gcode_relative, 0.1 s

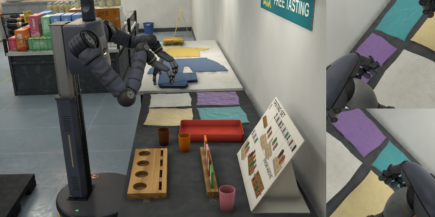R 428 27 172, 0 0 -100, 97 23 0, 73, tips 15 3 125, 21 90 126, 4 91 125, -12 91 122, -28 92 108. L 433 226 172, 0 0 -100, -96 29 0, 72, tips 15 -4 125, 21 -90 126, 4 -91 125, -12 -91 122, -28 -93 108. Base. Camera 673 -2042 785, -11 93 -35, 99 11 -4

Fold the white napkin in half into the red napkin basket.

T1 G91 G1 X0.0 Y0.0 Z0.0 A0.0 B0.0 C0.0 S73.1
T2 G91 G1 X0.3 Y-0.4 Z0.3 A0.0 B0.0 C0.0 S72.6
M100 (base) 3.0 0.0 1.9
